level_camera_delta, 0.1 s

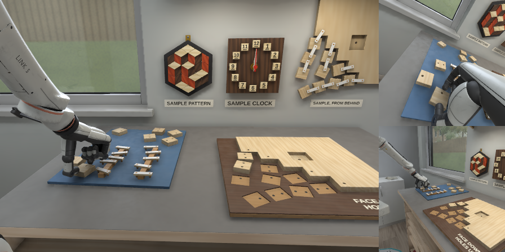R -340 366 662, -14 99 5, 33 0 94, 25, tips 24 34 155, 24 98 157, 9 62 93, -14 58 83, -30 58 75. Base. Camera 389, 0 32 95, 100 1 0

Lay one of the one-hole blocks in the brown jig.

R503484500500500500485t501510497i501491497m500501497r499501497l500501498 B500500500
